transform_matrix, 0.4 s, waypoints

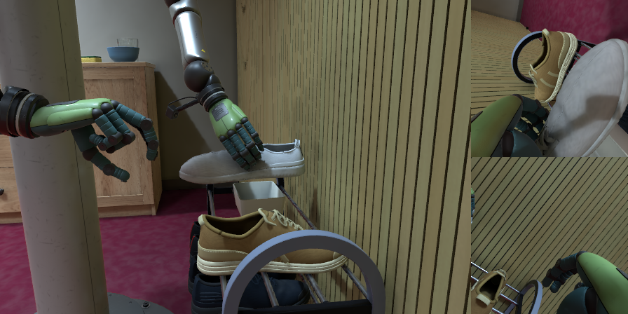R 288 -184 609, 58 17 -80, 77 22 60, 37, tips 15 21 124, 23 72 125, 7 73 125, -10 40 66, -21 39 59. L 389 139 544, 51 29 -81, -30 94 15, 53, tips 16 -12 125, 22 -83 125, 4 -76 125, -13 -73 122, -28 -76 110. Camera 536 -641 727, -21 95 -22, 98 21 -2
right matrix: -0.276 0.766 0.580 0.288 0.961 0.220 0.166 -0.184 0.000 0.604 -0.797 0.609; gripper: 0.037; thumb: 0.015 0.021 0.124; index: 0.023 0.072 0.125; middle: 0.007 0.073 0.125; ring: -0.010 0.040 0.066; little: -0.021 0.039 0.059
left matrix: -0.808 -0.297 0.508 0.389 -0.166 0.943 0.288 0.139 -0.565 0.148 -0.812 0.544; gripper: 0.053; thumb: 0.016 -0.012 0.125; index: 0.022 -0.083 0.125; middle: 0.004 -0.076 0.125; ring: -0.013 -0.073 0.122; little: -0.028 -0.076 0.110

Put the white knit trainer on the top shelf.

right matrix: -0.276 0.766 0.581 0.288 0.961 0.220 0.167 -0.184 0.000 0.604 -0.797 0.609; ring: -0.010 0.041 0.065
left matrix: -0.809 -0.305 0.503 0.422 -0.183 0.943 0.277 0.062 -0.559 0.132 -0.819 0.515; gripper: 0.038; thumb: 0.018 -0.048 0.116; index: 0.020 -0.061 0.122; middle: 0.005 -0.064 0.122
